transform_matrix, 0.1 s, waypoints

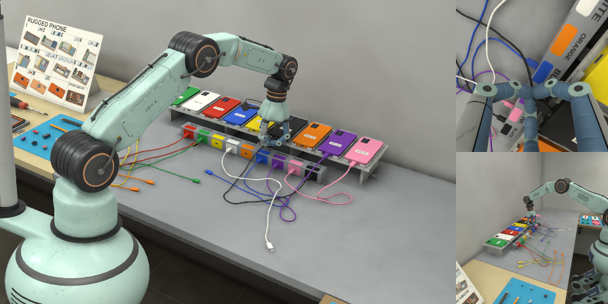R 553 -191 75, -19 3 -98, 98 -11 -19, 0, tips 0 -5 131, 6 4 131, -8 2 130. Base. Camera -874 -842 1019, 74 41 -53, 48 -87 0
matrix: 0.113 0.975 -0.191 0.553 0.994 -0.109 0.032 -0.191 0.010 -0.193 -0.981 0.075; gripper: 0.000; thumb: 0.000 -0.005 0.131; index: 0.006 0.004 0.131; middle: -0.008 0.002 0.130
base: 0.000 0.000 0.000

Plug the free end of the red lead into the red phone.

matrix: 0.113 0.975 -0.190 0.554 0.994 -0.109 0.031 -0.193 0.010 -0.192 -0.981 0.078; thumb: 0.000 0.007 0.122; index: -0.009 -0.005 0.116; middle: 0.007 -0.005 0.117
